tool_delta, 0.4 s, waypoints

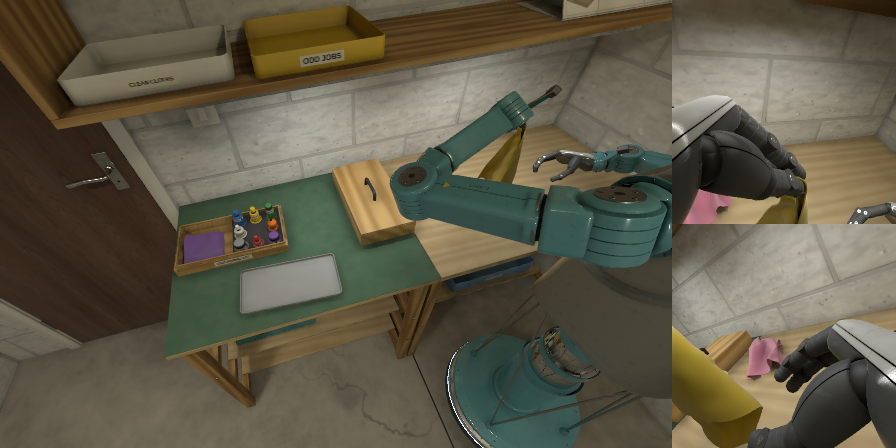R 655 673 792, -85 34 -40, -43 0 90, 50, tips 15 15 124, 21 79 125, 4 79 126. L 483 468 764, 73 65 21, 28 0 -96, 0, tips 14 -43 125, 22 -50 126, 3 -50 126. Base. Camera 1609, -4 75 66, 100 6 0

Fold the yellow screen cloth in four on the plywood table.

R500500500500500500501t500500500i500500500m500500500 L500500500t504473489i498518492m501510494 B500500500
